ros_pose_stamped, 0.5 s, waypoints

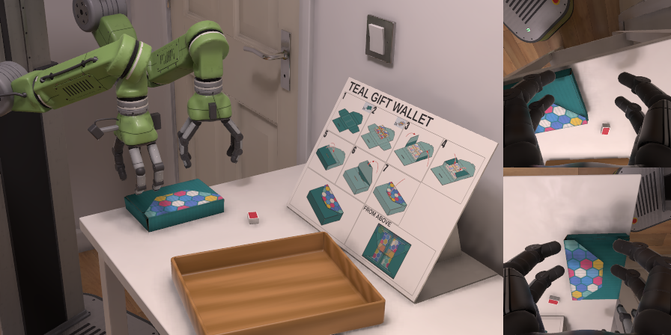R 430 -79 96, 1 1 -100, -93 38 0, 62, tips 18 -39 141, 18 40 142, -18 40 141, -18 -40 142. L 440 129 82, 1 0 -100, 63 78 0, 79, tips 18 47 146, 18 -48 146, -18 -54 147, -18 48 146. Base. Camera 1469 -1051 747, -56 72 -41, 79 61 -1
right_pose: {position: {x: 0.4295, y: -0.0787, z: 0.0957}, orientation: {x: -0.557, y: 0.830, z: 0.002, w: 0.005}}
right_gripper: {position: 0.0624}
right_thumb: {thumb_x: 0.0183, thumb_y: -0.0389, thumb_z: 0.1406}
right_index: {index_x: 0.0184, index_y: 0.0395, index_z: 0.1415}
right_middle: {middle_x: -0.0184, middle_y: 0.0397, middle_z: 0.1415}
right_ring: {ring_x: -0.0184, ring_y: -0.0397, ring_z: 0.1418}
left_pose: {position: {x: 0.4399, y: 0.1286, z: 0.0817}, orientation: {x: 0.333, y: 0.943, z: 0.000, w: 0.003}}
left_gripper: {position: 0.0787}
left_thumb: {thumb_x: 0.0184, thumb_y: 0.0466, thumb_z: 0.1461}
left_index: {index_x: 0.0184, index_y: -0.0481, index_z: 0.1464}
left_middle: {middle_x: -0.0184, middle_y: -0.0539, middle_z: 0.1468}
left_ring: {ring_x: -0.0184, ring_y: 0.0481, ring_z: 0.1463}
base: {forward: 0.0000, left: 0.0000, turn_left: 0.000}

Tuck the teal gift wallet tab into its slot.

right_pose: {position: {x: 0.4253, y: -0.1780, z: 0.1177}, orientation: {x: -0.557, y: 0.830, z: -0.003, w: 0.002}}
right_gripper: {position: 0.0863}
right_thumb: {thumb_x: 0.0183, thumb_y: -0.0508, thumb_z: 0.1461}
right_index: {index_x: 0.0184, index_y: 0.0515, index_z: 0.1465}
right_middle: {middle_x: -0.0184, middle_y: 0.0517, middle_z: 0.1465}
right_ring: {ring_x: -0.0184, ring_y: -0.0517, ring_z: 0.1468}
left_pose: {position: {x: 0.4256, y: 0.1832, z: 0.1177}, orientation: {x: 0.333, y: 0.943, z: 0.000, w: 0.001}}
left_gripper: {position: 0.0866}
left_thumb: {thumb_x: 0.0184, thumb_y: 0.0505, thumb_z: 0.1462}
left_index: {index_x: 0.0184, index_y: -0.0520, index_z: 0.1469}
left_middle: {middle_x: -0.0184, middle_y: -0.0517, middle_z: 0.1468}
left_ring: {ring_x: -0.0184, ring_y: 0.0514, ring_z: 0.1468}
base: {forward: 0.0000, left: -0.0004, turn_left: 0.000}
